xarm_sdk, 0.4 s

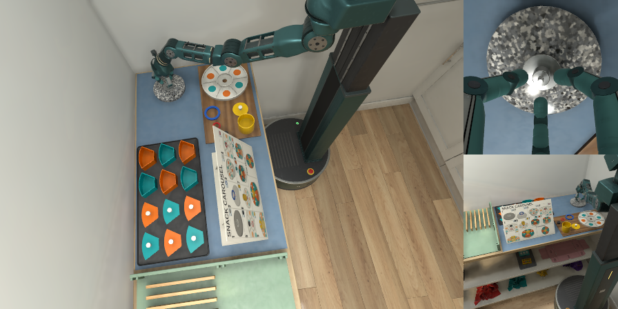R 712 -209 61, 10 -3 -99, -99 12 -10, 36, tips 0 -26 152, 23 13 152, -23 13 152. Base. Camera 434 668 1117, 1 -37 -93, -99 14 -6
arm.set_servo_cartesian([712.1, -208.7, 61.0, -174.2, -1.2, -97.1])
arm.set_gripper_position(206)
arm.move_thumb(0.0, -25.9, 152.2)
arm.move_index(22.8, 13.1, 152.4)
arm.move_middle(-22.8, 13.2, 152.4)
base.move(0.0, 0.0, 0.0)

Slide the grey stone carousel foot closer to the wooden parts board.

arm.set_servo_cartesian([713.6, -210.6, 39.8, -174.2, -1.1, -97.6])
arm.set_gripper_position(157)
arm.move_thumb(0.0, -21.7, 152.2)
arm.move_index(18.6, 11.0, 152.4)
arm.move_middle(-18.6, 11.1, 152.4)
